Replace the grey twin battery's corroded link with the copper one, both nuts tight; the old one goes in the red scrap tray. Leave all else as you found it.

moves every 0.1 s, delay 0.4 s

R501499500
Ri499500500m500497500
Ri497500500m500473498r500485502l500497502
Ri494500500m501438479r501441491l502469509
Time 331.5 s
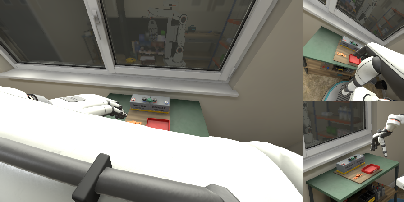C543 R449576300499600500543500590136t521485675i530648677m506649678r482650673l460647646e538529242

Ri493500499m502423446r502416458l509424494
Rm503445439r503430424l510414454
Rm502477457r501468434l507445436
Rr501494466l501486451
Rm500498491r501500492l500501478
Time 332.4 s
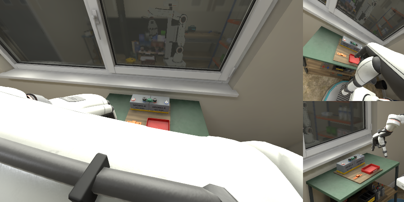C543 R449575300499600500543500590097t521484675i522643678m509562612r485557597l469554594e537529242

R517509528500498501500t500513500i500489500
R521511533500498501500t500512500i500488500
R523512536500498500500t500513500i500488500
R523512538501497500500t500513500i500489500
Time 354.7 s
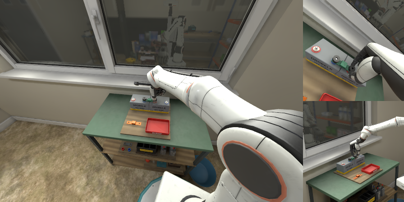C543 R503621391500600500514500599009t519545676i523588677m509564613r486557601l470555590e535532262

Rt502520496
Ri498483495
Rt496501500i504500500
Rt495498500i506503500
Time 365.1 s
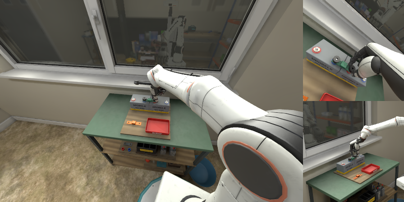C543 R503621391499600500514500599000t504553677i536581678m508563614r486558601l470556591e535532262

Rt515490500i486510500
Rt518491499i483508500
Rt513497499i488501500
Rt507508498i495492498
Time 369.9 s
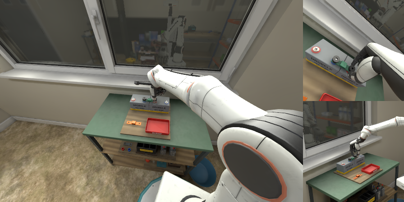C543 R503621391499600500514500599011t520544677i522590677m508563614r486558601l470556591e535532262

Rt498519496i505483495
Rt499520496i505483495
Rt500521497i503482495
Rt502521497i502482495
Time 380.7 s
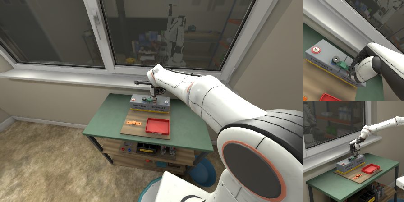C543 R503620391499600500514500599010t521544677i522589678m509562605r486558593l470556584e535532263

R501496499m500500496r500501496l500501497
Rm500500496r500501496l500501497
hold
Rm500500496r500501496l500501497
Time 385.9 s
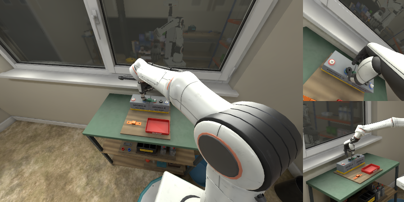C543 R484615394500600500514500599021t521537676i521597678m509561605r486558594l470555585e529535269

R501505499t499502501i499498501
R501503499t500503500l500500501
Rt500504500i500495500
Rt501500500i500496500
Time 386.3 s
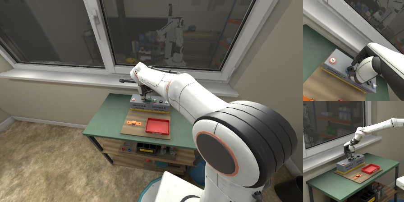C543 R484620394500600500514500599013t522542676i522592677m509561603r486557592l470556583e528535270

Rt501505499i501494498m500501499r500501499l501500499
Rt501511498i502489497m500500496r500501496l501501497
R500499499t501516496i502484495m500499495r500500496l501501496
Rm500500495r500500496
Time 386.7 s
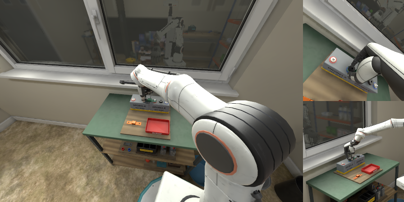C543 R484621394500600500514500599013t521542677i522590679m509561606r486557594l470555585e528535270

Rt501517496i502484496m500500501r500500501l500500501
Rt501505499i501495499m500501504r500500503l500500503
Rt500495500i500505500m500500506r500500505l500500504
Rm500501505r500500504l500500504
Rm500501504r500500504
Ri500502500m499501503r500500503l500500503
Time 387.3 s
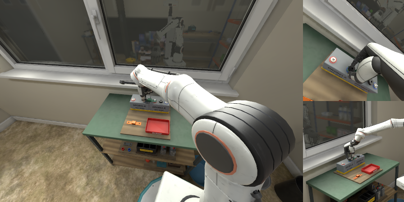C543 R484622394500600500514500599011t521543677i522589678m509562601r486557590l470556581e528535270

Rm499501503r500501503
Rt501502500i501498500l501500502
Rt501508499i501491499m500500502r500500502
Rt501516497i501484497m500500502l500500502
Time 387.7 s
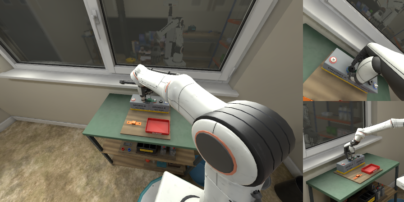C543 R484621394500600500514500599018t521539677i522593678m509562608r486557595l470556586e528535270

Rt501519496i501482496r500500502
Rt497517496i502482495
Rt497517496i504483495m500501501
Rt496518495i505482494
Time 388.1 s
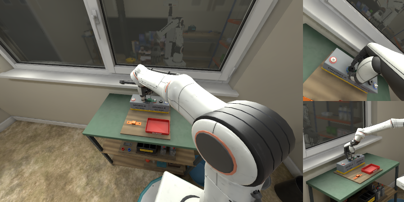C543 R484621394500600500514500599013t522542676i523590678m508563611r486557599l471556589e528535270

Rt496519495i506482494
Rt496520495i505481494m500500501
Rt498521496i504481494r500500501l500500501
Rt500521497i502481495
Rt502520497i500481495
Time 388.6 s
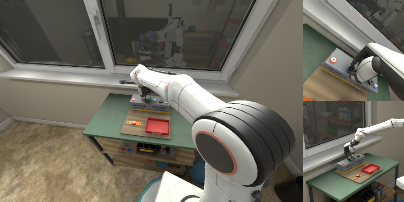C543 R484621394500600500514500599011t518544677i525589678m508564613r486558600l470556590e528535270

Rt504519497
Rt497500500i504500500
Rt496497500i506503500
Rt497496500i504505500
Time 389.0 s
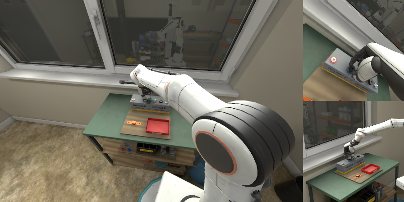C543 R483621394500600500514500599003t507549676i535583678m508564614r486558601l470556591e528535270

Rt502493500i498508500
Rt510490500i489510500
Rt517490500i484509500
Rt516494500i485504500
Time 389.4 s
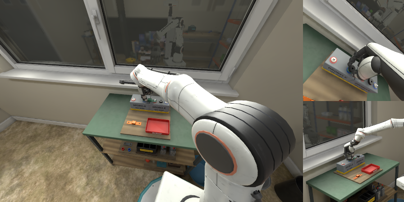C543 R484621394500600500514500599000t503551676i540581678m508564614r486558601l470556591e528535270

Rt510503499i492496499
Rt504513498i497487498
Rt502519496i501482496
Rt498516497i502483496
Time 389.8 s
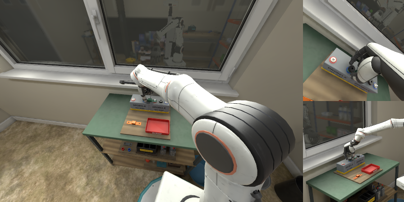C543 R484621394500600500514500599015t512541676i531592678m508564614r486558601l470556591e528535270

Rt497516496
Rt497516496i504483495
Rt497517496i505483495
Rt497519496i506482495
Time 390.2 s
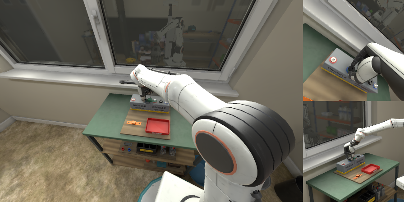C543 R484621394500600500514500599010t521544676i522588678m508564614r486558601l470556591e528535270

Rt497520496i505482494
Rt499521496i503481494
Rt501521497i501481495
Rt503520497i499482495
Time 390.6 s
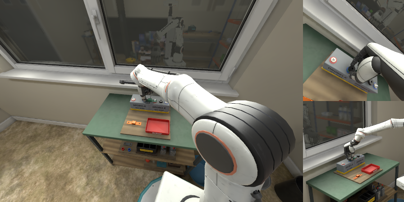C543 R484621394500600500514500599009t517545676i526587678m508564614r486558601l470556591e528535270

Rt496503500i504498500
Rt496499500i505502500
Rt496498500i505504500
Rt500495500i500506500
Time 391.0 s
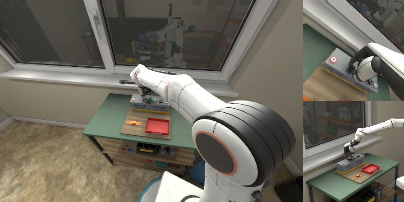C543 R484621394500600500514500599003t507549676i536583678m508564614r486558601l470556591e528535270

Rt507491500i492509500
Rt515490500i485509500
Rt517492500i483507500
Rt512499499i489500499
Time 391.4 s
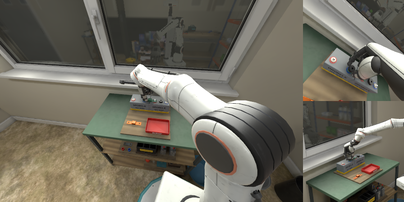C543 R484621394500600500514500599002t502550677i542583678m508564614r486558601l470556591e528535270

Rt506509498i495491498
Rt503517497i500483497
Rt502518496i501482496
Rt498517496i503483496
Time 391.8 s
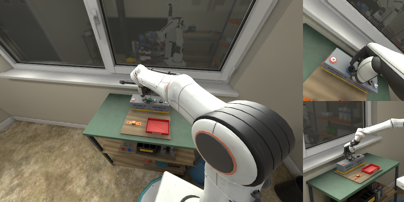C543 R484621394500600500514500599017t516540677i528593678m508564614r486558601l470556591e528535270

Rt497517496i504483495
Rt496518496i505483495
Rt496519495i506482494
Rt497520495i506481494
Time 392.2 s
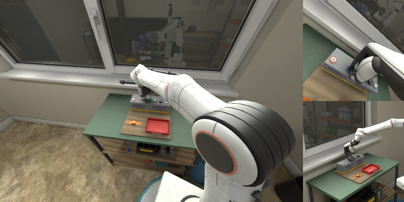C543 R484621394500600500514500599011t521544676i522589678m508564614r486558601l470556591e528535270

Rt498521496i505480495
Rt500522497i502480495
Rt502521497i499481495
Ri497483494
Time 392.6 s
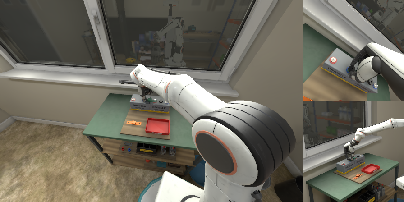C543 R484621394500600500514500599010t516544677i527588678m508564614r486558601l470556591e528535270

Rt497499500i504501500
Rt496496500i505504500
Rt498495500i503506500
Rt504492500i496508500
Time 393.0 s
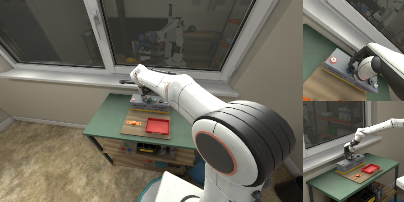C543 R483621394500600500514500599000t505551676i537581678m508564614r486558601l470556591e528535270

Rt512490500i488510500
Rt517491500i483508500
Rt515495500i486503500
Rt509504499i493495499
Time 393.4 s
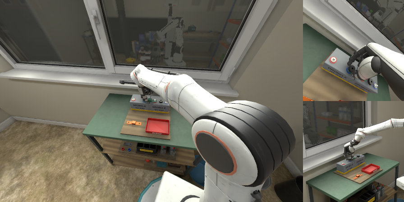C543 R484621394500600500514500599002t502550676i542583678m508564614r486558601l470556591e528535270

Rt504514497i499486497
Rt502519496i501482496
Rt497516497i502483496
Ri503484496
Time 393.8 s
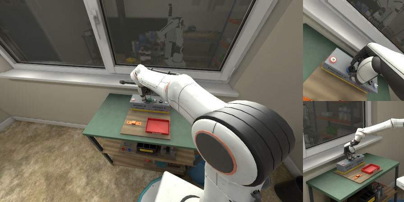C543 R484621394500600500514500599017t518540676i525593678m508564614r486558601l470556591e528535270

Rt497517496i505483495
Rt497518496i506483495
Rt497519496i506482495
Rt498520496i504482494
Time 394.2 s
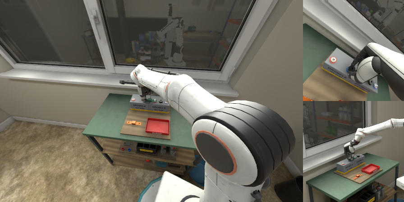C543 R484621394500600500514500599010t521545676i522588678m508564614r486558601l470556591e528535270

Rt499520496i502481494
Rt502521497i501481495
Rt503520497
Rt496502500i503499500
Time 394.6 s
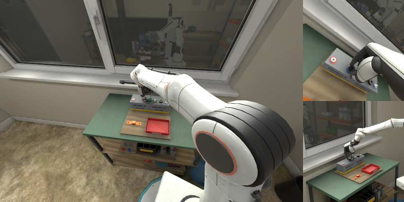C543 R484621394500600500514500599008t513546677i530586678m508564614r486558601l470556591e528535270

Rt495498500i504503500
Rt496497500i504504500
Rt502494500i500507500
Rt509491500i491509500
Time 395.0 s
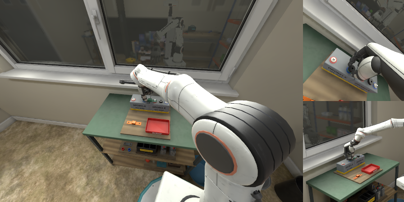C543 R484621394500600500514500599000t505551677i538580678m508564614r486558601l470556591e528535270

Rt516490500i484509500
Rt517493500i484506500
Rt511500499i490499499
Rt506511498i497489498
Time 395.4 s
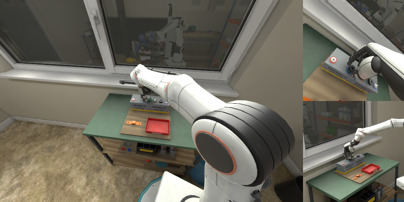C543 R484621394500600500514500599004t502549677i542584678m508564614r486558601l470556591e528535270

Rt503518496i501482496
Rt498518496i502482496
Ri503483496
Rt497517496i504483495
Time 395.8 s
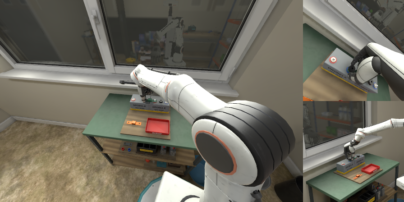C543 R484621394500600500514500599017t520540677i523593678m508564614r486558601l470556591e528535270

Rt497518496i505482495
Rt496519495i505482494
Rt497521495i505481494
Rt498522496i503481494
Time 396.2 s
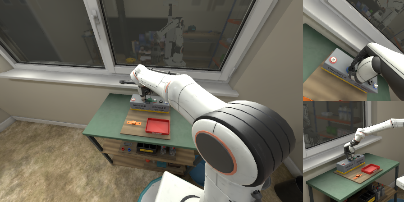C543 R484621394500600500514500599011t520544676i523588678m508564614r486558601l470556591e528535270

Rt500522497i501481495
Ri499482495
Rt497502500i504498500
Rt497499500i505501500
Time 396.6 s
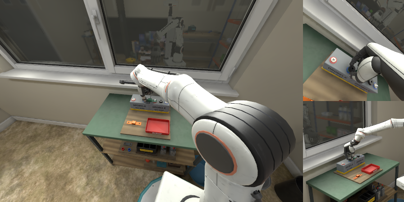C543 R484621394500600500514500599008t512546676i531586678m508564614r486558601l470556591e528535270

Rt496497500i505504500
Rt499495500i501505500
Rt505491500i494508500
Rt513489500i486509500
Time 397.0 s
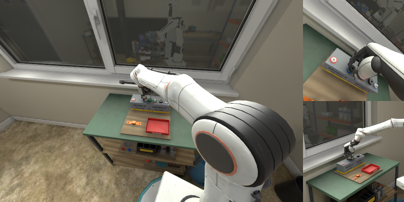C543 R483621394500600500514500599000t503552676i538580678m508564614r486558601l470556591e528535270

Rt518492500i483508500
Rt514497500i488502500
Rt507507499i494493499
Rt503516497i499484497
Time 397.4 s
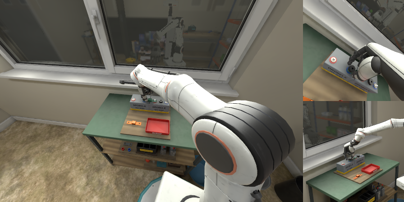C543 R484621394500600500514500599007t503547676i540586678m508564614r486558601l470556591e528535270

Rt502519496i501482496
Rt498516496i503483495
Rt497516496
Rt496517496i505483495
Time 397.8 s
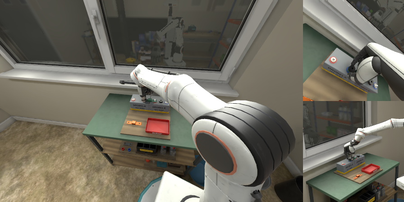C543 R484621394500600500514500599015t521541676i523591678m508564614r486558601l470556591e528535270

Rt497518496i505483495
Rt497519496i505482495
Rt498520496i504481495
Rt500521497i503481495
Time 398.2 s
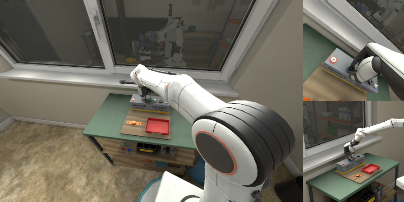C543 R484621394500600500514500599010t519545676i523588678m508564614r486558601l470556591e528535270

Rt502521497i501481495
hold
Rt496501500i504500500
Rt495498500i505503500
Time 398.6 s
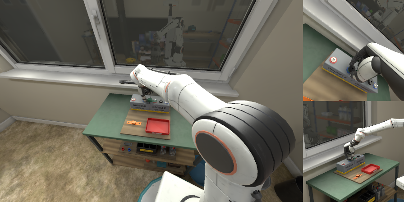C543 R484621394500600500514500599006t511547676i532585678m508564614r486558601l470556591e528535270

Rt496497500i504504500
Rt503493500i498507500
Rt510490500i489509500
Rt517490500i484509500
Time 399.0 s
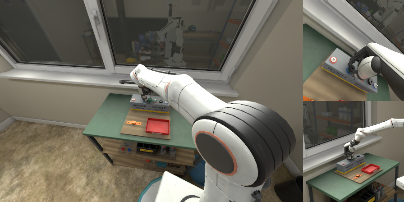C543 R484621394500600500514500599000t504551677i538581678m508564614r486558601l470556591e528535270

Rt516495500i485505500
Rt510503499i492497499
Rt505513497i498487497
Rt502518496i501482496
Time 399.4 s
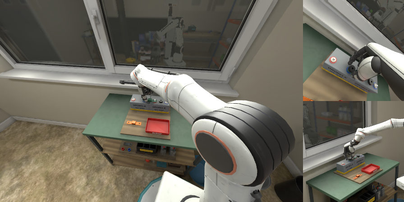C543 R484622394500600500514500599010t506545677i537588678m508564614r486558601l470556591e528535270

Rt498517496i502483496
Rt497517496
Rt497517496i504483495
Rt496518495i505483494
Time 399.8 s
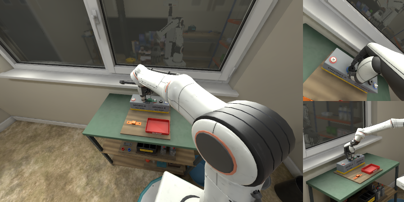C543 R484621394500600500514500599012t521543676i523590678m508564614r486558601l470556591e528535270

Rt496519495i506482494
Rt497521496i505481495
Rt498522497i503481495
Rt501522497i501481495
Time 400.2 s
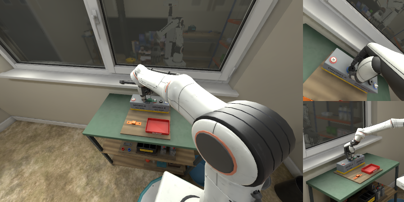C543 R484621394500600500514500599010t519544677i524588678m508564614r486558601l470556591e528535270

Ri499481494
Rt497502500i504498500
Rt496499500i504502500
Rt496497500i504504500
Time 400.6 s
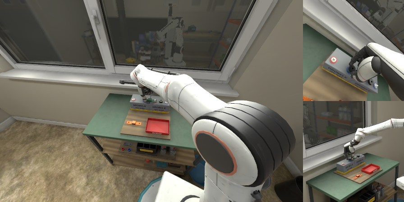C543 R483621394500600500514500599005t509547677i534584678m508564614r486558601l470556591e528535270

Rt500495500i500506500
Rt507491500i493509500
Rt514490500i485509500
Rt517492500i483507500
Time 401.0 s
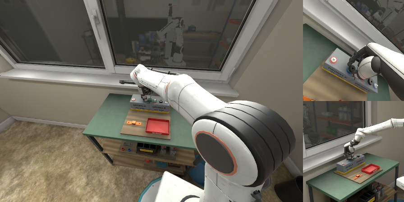C543 R484621394500600500514500599001t503550677i540581678m508564614r486558601l470556591e528535270

Rt512499499i488500499
Rt507509498i496491498
Rt503517496i501483496
Rt502518496i502482496
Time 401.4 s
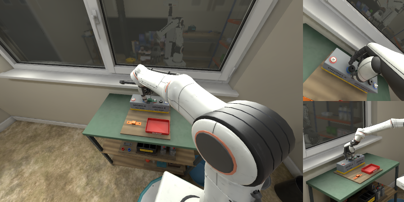C543 R484621394500600500514500599013t509542677i534591678m508564614r486558601l470556591e528535270

Rt498516496
Rt497516496i504483495
Rt496517496i505483495
Rt497518496i506482495
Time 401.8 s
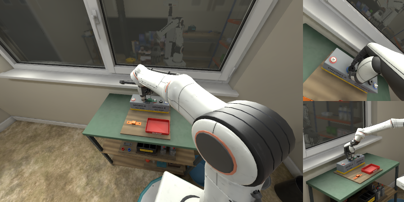C543 R484621394500600500514500599011t521544676i523589677m508564614r486558601l470556591e528535270

Rt498519496i505482495
Rt499520497i503482495
Rt501520497i501482495
Rt503520497i500482495
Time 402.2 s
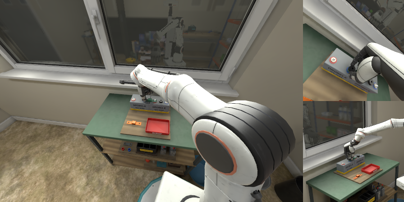C543 R484621394500600500514500599009t516545676i526587678m508564614r486558601l470556591e528535270

Rt505519497
Rt496500500i504501500
Rt495497500i505504500
Rt497495500i503506500
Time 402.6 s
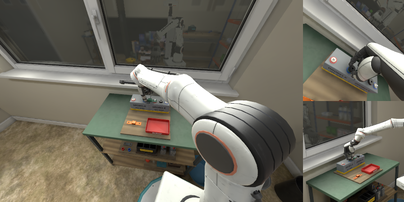C543 R484621394500600500514500599003t507549677i535583678m508564614r486558601l470556591e528535270

Rt504492500i496508500
Rt512490500i488510500
Rt517491500i483508500
Rt515496500i486503500
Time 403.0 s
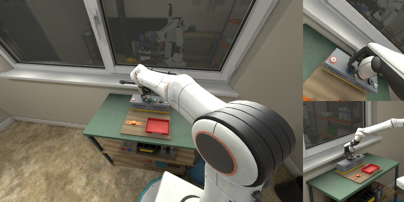C543 R484621394500600500514500599000t502551676i540581678m508564614r486558601l470556591e528535270

Rt509504499i493495499
Rt504514497i499486497
Rt502519496i501482496
Rt498517496i502483496
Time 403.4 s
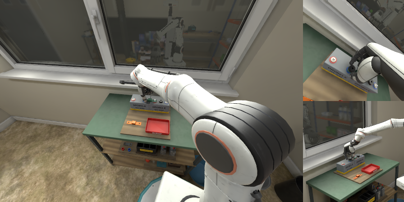C543 R484621394500600500514500599016t513541677i530592678m508564614r486558601l470556591e528535270

Rt497516496i503483496
Rt497517496i505483495
Rt496518496i505483495
Rt496519496i505482495
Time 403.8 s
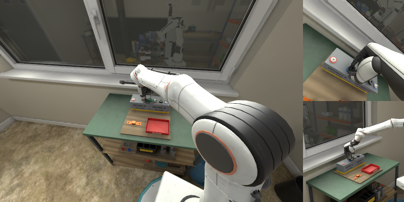C543 R484621394500600500514500599011t521544676i523589678m508564614r486558601l470556591e528535270

Rt497521496i504481495
Rt499522496i504481494
Rt501522496i502481494
Ri499481494
